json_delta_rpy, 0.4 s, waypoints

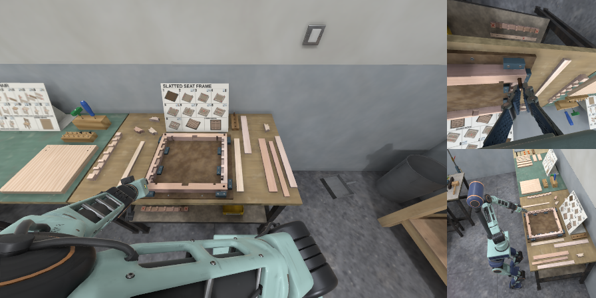R 326 498 84, 62 25 -74, -38 93 0, 9. Base. Head 0 49. Camera -2 135 689, 66 0 -75, 0 -100 0

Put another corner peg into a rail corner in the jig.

{"arm": {"position": {"x": 0.1, "y": 0.0, "z": -13.0}, "rotation": {"roll": 0.0, "pitch": 0.0, "yaw": 0.1}, "grip": 0.00}, "base": {"forward": 0.0, "left": 0.2, "turn_left": 0.0}, "head": {"pan": 0.0, "tilt": -0.1}}
